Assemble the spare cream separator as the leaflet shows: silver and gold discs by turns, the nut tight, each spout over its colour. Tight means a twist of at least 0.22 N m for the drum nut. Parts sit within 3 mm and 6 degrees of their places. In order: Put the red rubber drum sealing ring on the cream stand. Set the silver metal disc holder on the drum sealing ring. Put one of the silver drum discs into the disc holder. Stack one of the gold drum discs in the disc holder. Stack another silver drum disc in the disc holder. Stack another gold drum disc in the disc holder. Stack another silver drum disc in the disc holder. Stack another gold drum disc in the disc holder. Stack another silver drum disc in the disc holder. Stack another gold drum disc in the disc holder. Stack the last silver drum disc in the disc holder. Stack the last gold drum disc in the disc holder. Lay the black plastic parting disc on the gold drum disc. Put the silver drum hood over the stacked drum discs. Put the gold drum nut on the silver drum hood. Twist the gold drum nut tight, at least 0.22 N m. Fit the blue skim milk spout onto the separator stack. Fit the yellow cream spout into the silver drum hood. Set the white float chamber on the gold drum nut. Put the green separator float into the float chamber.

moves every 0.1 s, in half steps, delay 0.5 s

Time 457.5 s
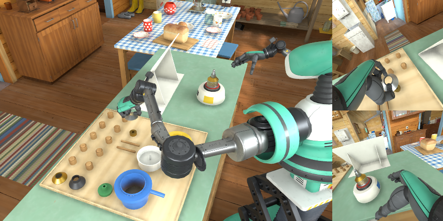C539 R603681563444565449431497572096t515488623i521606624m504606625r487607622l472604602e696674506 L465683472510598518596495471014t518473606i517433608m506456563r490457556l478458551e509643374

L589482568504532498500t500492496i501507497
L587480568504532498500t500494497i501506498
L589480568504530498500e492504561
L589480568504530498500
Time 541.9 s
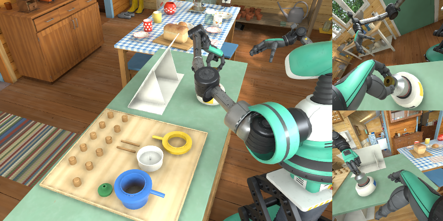C539 R626666568444565449431497572096t515488623i521606624m504606625r487607622l472604602e704667506 L562668543500600499402500482026t517474624i524434625m506432625r490457556l478458550e540637462

L500500498500398500500t497503499m500496500r500502504l500501503
L502498498502392500500t497503499i500496500r500501504l501503504
L502498498502392500500t498502500m501499500r500502507l500501504e467458452
L502498500502392500500r500501505l500501502
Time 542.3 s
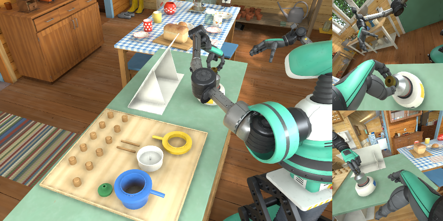C539 R626666569444565449431497572096t515488623i521606624m504606625r487607622l472604602e704667506 L562668544500600499405500470032t519478624i524432625m506430625r490457556l478458550e537638461

L500498500502390500500r500500504l500500502
L500500502502388500500t500499500r500500502
L500498502500386500500r500500502l501500502e546452531
L500498502500386502500
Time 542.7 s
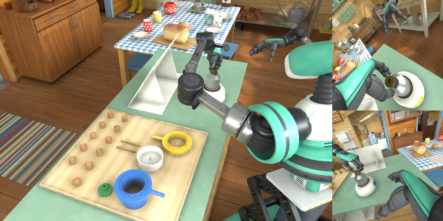C539 R626666568444565449431497572096t515488623i521606624m504606625r487607622l472604602e704667506 L562668544500600499440499420039t516480624i524427625m506426625r490459559l478460553e523636448

L500496500500384504500l500500502
L498498500500384502500r500500501l500500502e584486565
L498498500500384502500
L500498500498386502500e607508567
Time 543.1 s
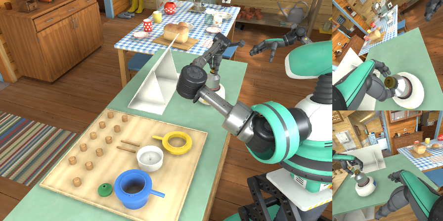C539 R626666568444565449431497572096t515488623i521606624m504606625r487607622l472604602e704667506 L562668544501600500523499403040t515481624i524426625m506426625r490459564l478461556e523626445

L502500498498394502500
L504498498498408500500
L502500496498418500500
L502500496498438500500
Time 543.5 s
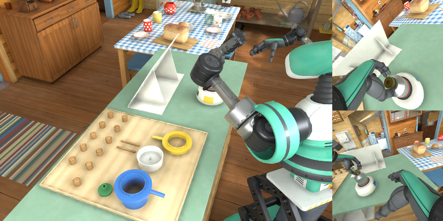C539 R626666568444565449431497572096t515488623i521606624m504606625r487607622l472604602e704667506 L562668544501600501586500449040t515481624i524426625m506426625r490460566l478461559e537620455

Le553514517
L500500498500492500500
L500498498
hold
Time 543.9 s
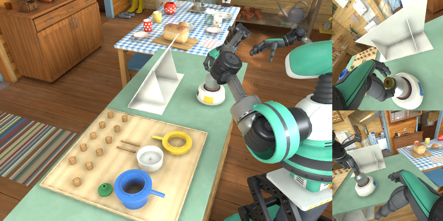C539 R626666568444565449431497572096t515488623i521606624m504606625r487607622l472604602e704667506 L562668545501600501598499518040t515481624i524426625m506426625r490460566l478461559e557624467

hold
hold
Lt500498500i500502500m500503500
L500498498500504500500t500492500i500508500m500508500
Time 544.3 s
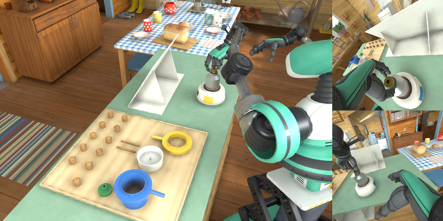C539 R626666568444565449431497572096t515488623i521606624m504606625r487607622l472604602e704666505 L562668544500600501592499538040t515481624i524426625m506426625r490460566l478461559e568627470

L500500498500516500500t500489500i500511500m500512500
L498500500500534500500t500495500i500505500m500504500
L498500500500562500500t500496499i499499500m500502499r500500499
L500500500500586500500t500488496i499501498m500504497r500500497l501500498
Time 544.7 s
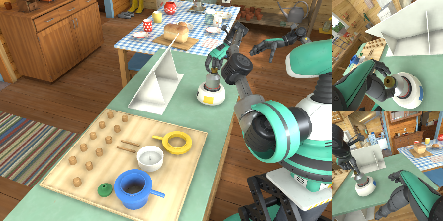C539 R626666568444565449431497572096t515488623i521606624m504606625r487607622l472604602e704667505 L562668544500600501592499538040t515481624i524426625m506426625r490460566l478461559e568627470

L500500498500602500500t500489497i499502499e398470447
L500500498500610498500t500488497i499503499m500505498r500500497l501500497
L498500498498612498500t499487496i499504499m500507497r500500497
L498498500500612500500t499484496i499505499r500500497l500500498
